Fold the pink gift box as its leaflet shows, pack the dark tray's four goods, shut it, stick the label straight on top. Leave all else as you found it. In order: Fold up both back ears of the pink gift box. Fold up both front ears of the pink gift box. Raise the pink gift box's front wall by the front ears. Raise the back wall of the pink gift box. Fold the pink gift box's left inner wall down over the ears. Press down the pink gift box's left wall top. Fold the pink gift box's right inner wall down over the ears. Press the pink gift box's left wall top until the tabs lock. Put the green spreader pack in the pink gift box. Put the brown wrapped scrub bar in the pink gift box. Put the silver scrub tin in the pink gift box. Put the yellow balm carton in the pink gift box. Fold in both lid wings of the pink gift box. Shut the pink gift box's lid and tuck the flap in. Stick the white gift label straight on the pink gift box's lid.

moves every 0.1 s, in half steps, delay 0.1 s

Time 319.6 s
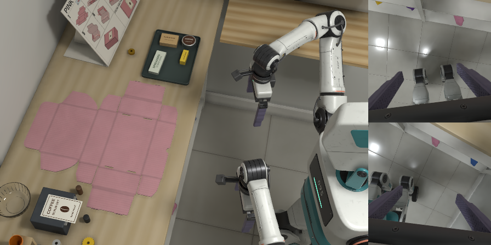C558 R569853489500600500491500600128e627799535 L556867403500600500491500600128e573811331

hold
R500498500 L500496500
R500490500e500490500 L500490500e500490500
R500478500e500476500 L500478500e500478500
R500468500e500466500 L500468500e500466500
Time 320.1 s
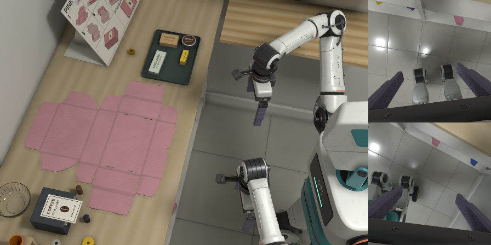C558 R569851489500600500491500600128e627798535 L556866403500600500491500600128e573810331

R500460500e500460500 L500460500e500460500
R500452500e501456498 L500452500e500456500
R500450500e500456497 L500450500e502456501
R500456500e500460500 L500456500e502458501
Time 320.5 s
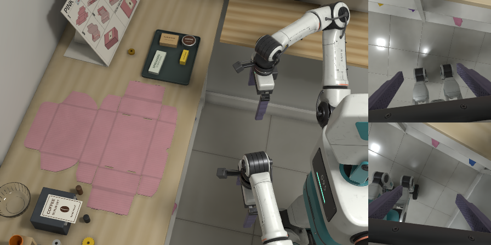C558 R569841489500600500491500600128e627789534 L556856403500600500491500600128e574802331

R500460500e500460500 L500462500e500460500
R500460500e500460500 L500462500e500460500
R500460500e500460500 L500460500e500460500
R500462500e500460500 L500460500e500462500
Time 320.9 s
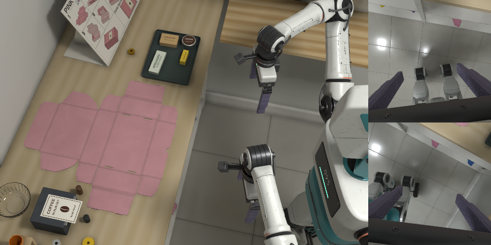C558 R569830489500600500491500600128e627778534 L556845403500600500491500600128e574790331

R500462500e500460500 L500460500e500462500
R500462500e500462500 L500462500e500462500
R500460500e500462500 L500462500e500462500
R500462500e500462500 L500464500e500462500
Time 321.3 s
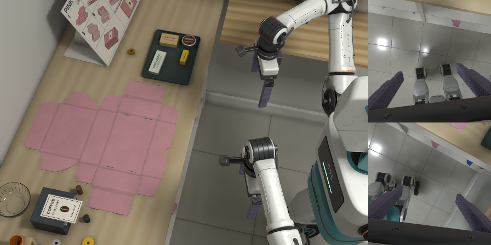C558 R569823489500600500491500600128e627771534 L556838403500600500491500600128e574784331

R500462500e500462500 L500462500e500462500
R500466500e499464502 L500464500e500462500
R500462500e500462500 L500462500e500460500
R500462500e500462500 L500462500e500462500
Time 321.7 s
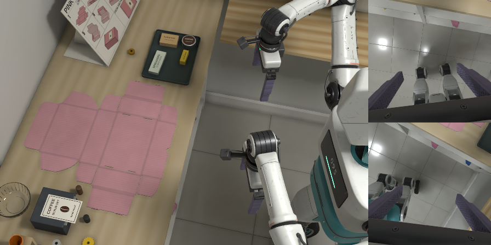C558 R569814489500600500491500600128e627763534 L556829403500600500491500600128e574775331

R500462500e500462500 L500462500e500462500
R500464500e500462500 L500462500e500462500
R500464500e500462500 L500462500e500462500
R500464500e499464502 L500466500e498464499
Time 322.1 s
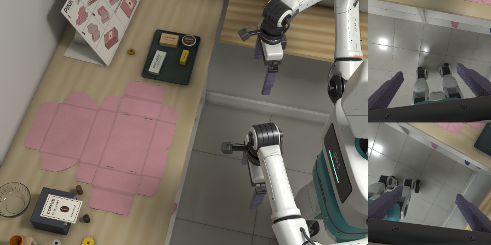C558 R569806489500600500491500600128e627754534 L556821403500600500491500600128e574767331

R500472500e499466504 L500472500e498466499
R500482500e500476503 L500482500e498476499
Re502490501
hold
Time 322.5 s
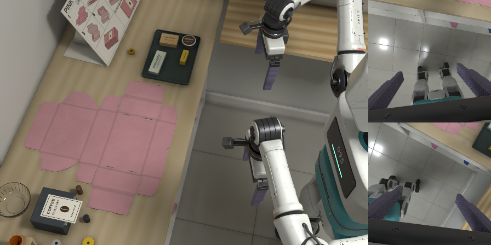C558 R569801489500600500491500600128e627747535 L556816403500600500491500600128e573760331

hold
hold
B501500500
B508500496
B522500488
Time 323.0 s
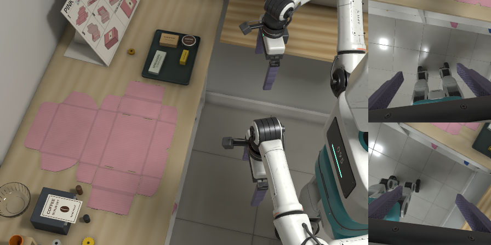C558 R569800489500600500491500600128e626747535 L555815403500600500491500600128e572760331

B537499480
B548499475
R496502502 B555499471
B556499470
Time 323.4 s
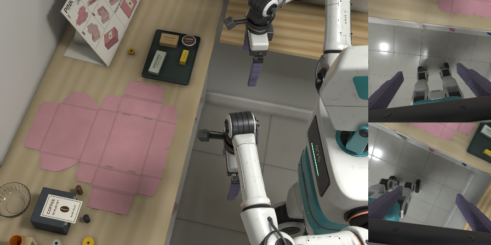C558 R556801492500600500497500600128e619747535 L537816408500600500497500600128e555760334

B552498472
B544499477
B532499483
R504498498 B517500491
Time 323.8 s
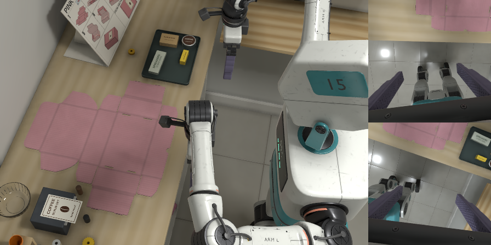C558 R540801499501600500506500600128e604747536 L514816416500600500506500600128e521760342

B508500493
B514500482
B530499464
B544498449
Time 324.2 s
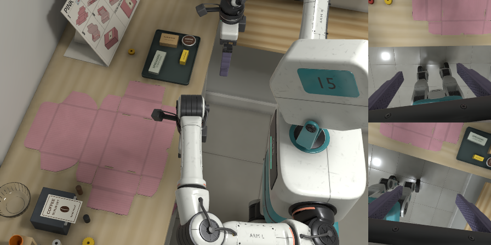C558 R540800503500600500512500599128e604747536 L508815422499600500512500599128e509760348

R492504504 L491504506 B551497442
B550498444
B541498453
L502498497 B527499468
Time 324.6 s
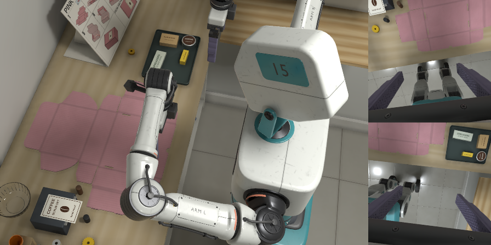C558 R534801517500600500528500596128e605747538 L489816442500600500528500596128e479760369

B511500487
R502498497 L504498495
hold
hold
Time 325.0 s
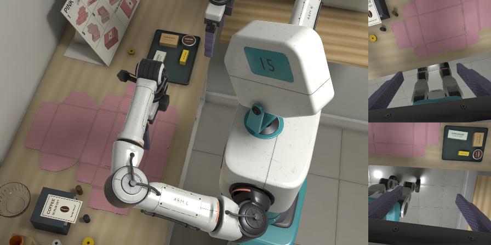C558 R534800518500600500530500595128e604747538 L488815444500600500531500595128e475760371

hold
hold
hold
R491514499487526498460 L499516492504478481460
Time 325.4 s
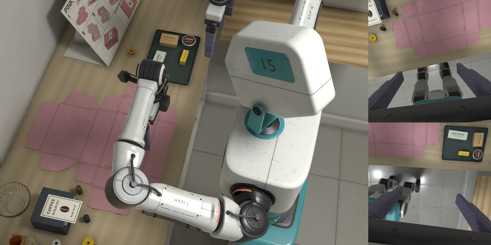C558 R533801518500600500530500595128e604747538 L487815445500600500530500595128e476760371

R480530498474552496460 L496532485510456463460
R472536497467560494460 L494536484510448455460
R474534496467560494500 L497532483510448455500
R477534498470560493460 L498528489509448457469
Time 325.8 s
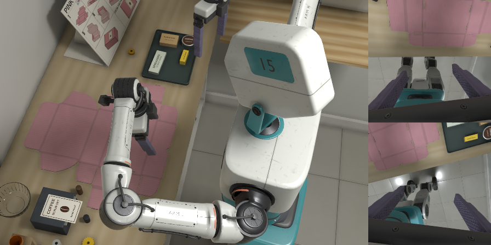C558 R529807518500598480563515576109e603750541 L487822442525596510498490599096e472768362

R477532498471560492478e503522512 L497524493509448457500
R474532498471558489500e505520511 L497522498507448456500
R473530500471558489500e505522511 L496520499506448457500
R473530503471560489500e509524509 L492516504506448457500
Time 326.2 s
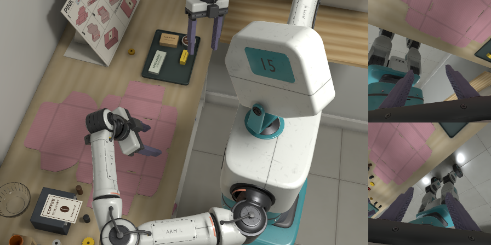C558 R523815517492590457593522529077e603756545 L486828440549580534450493586076e471783345

R473528503472560487500 L490510507506446457500e514538443
R473528500471558486500 L487508508503446458500e516534447
R472528502471558486500 L484508508503448458500e519532450
R469526505471558486500 L479508512504448456500e522530449
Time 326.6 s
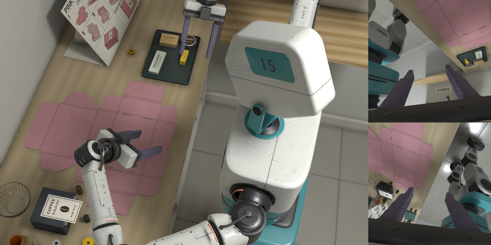C558 R517821518481581445598514486077e605760546 L483830442553564555423510563076e473790336

R469522505469558485500 L475504514504448456500
R468520504468556487500 L472502515504450456500
R468520504468556487500 L468502514504448456500
R468518507466556485500e511496495 L465502514503448455500
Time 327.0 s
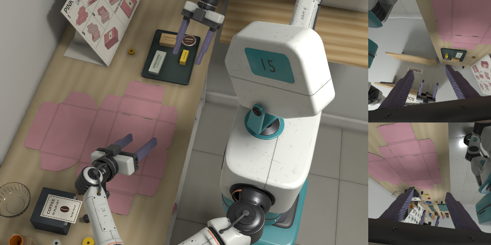C558 R510826519463570439583495444077e607763546 L477831445545544577412537530076e478796326

R467514508465556487500e508494496 L463502513503450455500
R466512510464554489500e508498496 L461502514503450455500
R466510510461554489500 L458502514504450454500
R466506510461554489500 L458502514504450454500
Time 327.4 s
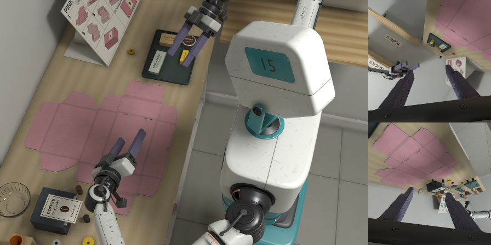C558 R503829520444558441551468420077e609762545 L469831448525530592426567498076e483800319

R466504510461552489500 L457502511504450454500
R466504513460552491500 L457504511504450454500
R468502514457552491500 L459506510504450454500
R468500514457552491500 L461506509506452455500
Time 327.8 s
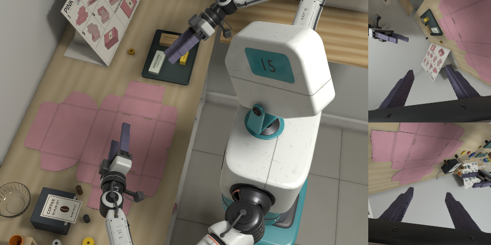C558 R495830523426546451514439422077e611764545 L460832451497523597460589478076e486801316

R471502513457550491500 L463508507507452453500
R472502512455548490500 L465510507505452452500
R472502512454548492500 L469512505504450454500
R475504511453548490500 L474516501504450454500
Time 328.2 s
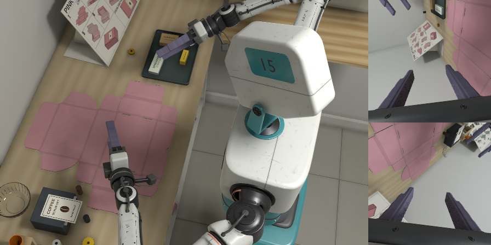C558 R488830526412537471479414453077e614771546 L451834452467526591509597476076e482797319

R479506509452548488500 L478518499502450452500
R479512505453546486500 L480520498501450454500
R482518502453544483500 L481522496500448456500
R481522499452544480500 L483524493502446457500
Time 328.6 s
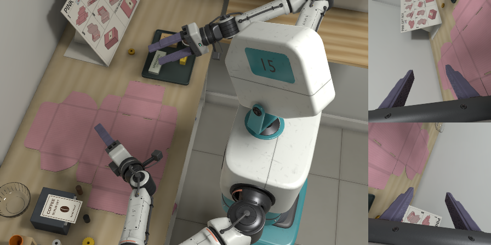C558 R484833527409539487462408492077e616780548 L447838452449538577546588487076e478796325

R481526499455544477500 L482524487500446458500
R480532500457542474500 L481524486498444459500
R480536500458542470500 L479522485496444460500
R476538502460544466500 L480524483497444463500
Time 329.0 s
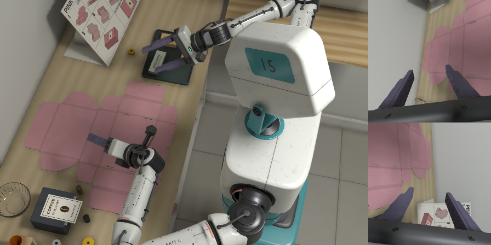C558 R479840526417556501449425543077e604791553 L443844449436560549574566516076e471796343

R472538505463546466500 L480522483497442463500
R468532507467546464500 L484522484495442462500
R464528509470548463500 L489522485496444460500e493498564
R459524505473550463500 L492522487498444462500e496500556
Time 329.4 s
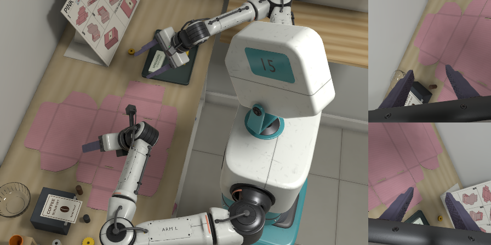C558 R472847528438578509455455577077e580799555 L440849446442579520576544549076e469797358

R458520500474550464500 L495520489501444461500e499502553
R461516489474550464500 L500520493502446460500
R462514480477552464500 L504516495505446459500
R465514470479552465500e381494449 L506514499505446459500
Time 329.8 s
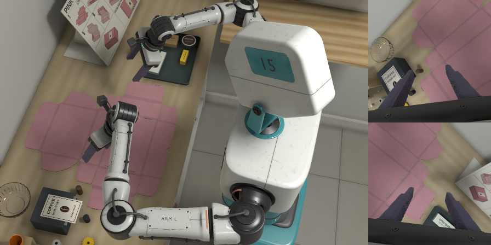C558 R463851525467594510481483597077e552802549 L440853444465594501558521579076e469798369

R469516461479552465500e393488443 L505512504508448459500
R476518451479552465500e399492435 L507510507510448458500
R481518447480550466500e413494432 L505508506510452463500
R490512466488530479500e450498457 L502504504506470477500
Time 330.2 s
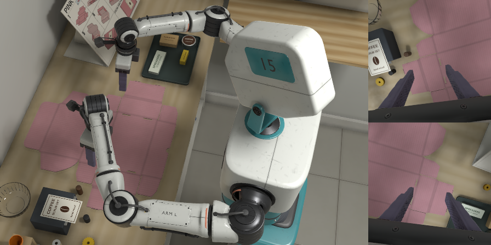C558 R457855515498600501518499598077e530800535 L441855445497600499526501596076e470800376

hold
R502502501 L502500501
R499500502502500501500
hold
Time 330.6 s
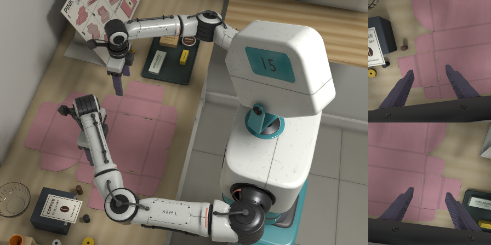C558 R457856513500600500522500598077e528800533 L442855445500600500522500598076e470800377

hold
hold
R502540504 L501540496
R505582506 L501580491
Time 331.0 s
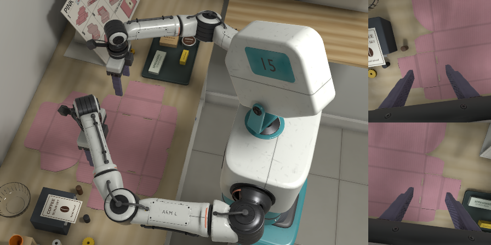C558 R457856513500600500522500598077e528800533 L441856445500600501522500598076e470800377

R504598508 L501598491
R504592508 L501594491
R505590506 L501590491e507536493
R505584504 L502584494
